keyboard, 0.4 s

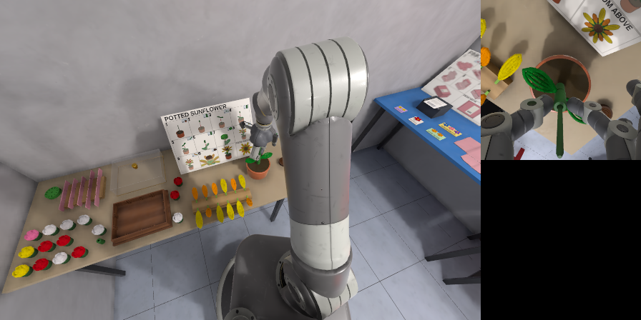R 88 666 520, 0 100 0, 53 0 85, 17, tips 0 -22 175, 30 95 176, 0 18 177, -30 95 176. Base. Camera 811, 0 81 59, 100 0 0

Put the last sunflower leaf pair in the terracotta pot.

> z11 thumb 0 -2 0 index 0 20 -12 middle 0 4 0 ring 0 24 -14
